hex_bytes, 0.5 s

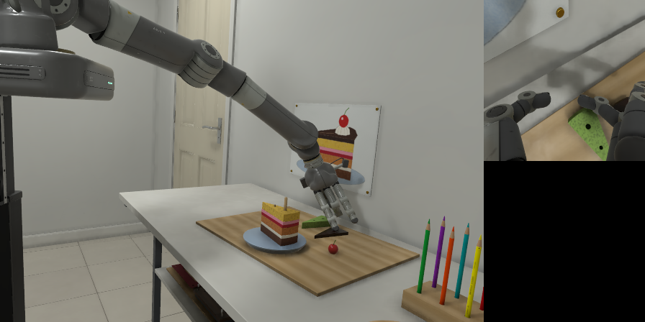R 332 321 1147, 49 87 9, 0 10 -100, 45, tips 0 -35 158, 30 123 159, 0 33 160, -30 125 157. Base. Camera 365, 1 15 99, 100 -6 0

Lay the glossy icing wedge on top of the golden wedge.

88F8C071F81B7D97ACB2D8008008008008008008008008008008247EA800800800
